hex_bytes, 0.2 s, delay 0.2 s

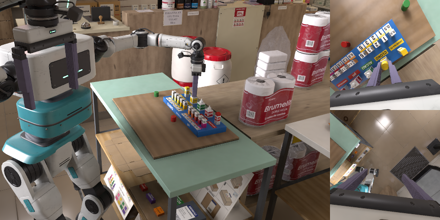R -258 330 720, 0 100 0, -49 0 -87, 128. L 176 692 1562, -1 100 0, 7 0 100, 25. Base. Camera 788, 1 45 89, 100 -3 0

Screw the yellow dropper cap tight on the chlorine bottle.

8008008008008008000008008008008037FF6A1B04800800800
